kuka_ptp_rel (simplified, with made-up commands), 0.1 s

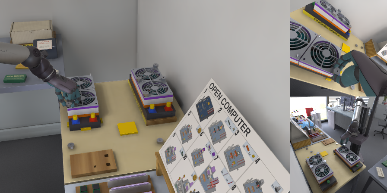R joints -19 0 8 117 -39 43 71, 448 120 99, -1 1 -100, 94 -34 -2, 16, tips 15 31 124, 24 62 125, 6 62 126, -10 43 56, -22 42 51. Torso joints 501. Base. Camera 246 -1001 848, 36 76 -54, 91 -41 2

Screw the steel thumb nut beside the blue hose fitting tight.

PTP_REL {A1 -1.31, A2 3.25, A3 0.20, A4 -3.63, A5 0.75, A6 7.89, A7 9.45}
GRIP(1.6)
